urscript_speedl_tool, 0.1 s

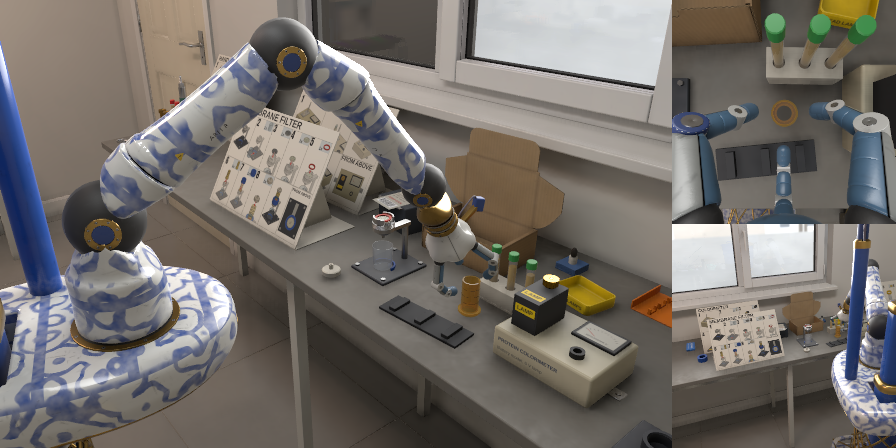R 234 597 1010, 40 87 30, 19 25 -95, 64, tips 0 -40 142, 35 20 142, -35 20 142. Base. Camera 689, -1 43 90, 100 3 0

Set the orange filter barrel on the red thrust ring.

speedl(in_tool([-0.036, 0.021, 0.075, 0.00, 0.00, 0.00]), a=5)
rq_move(140)
set_thumb([0.000, 0.000, 0.000])
set_index([0.000, 0.000, 0.000])
set_middle([0.000, 0.000, 0.000])
set_base([0.000, 0.000, 0.00])
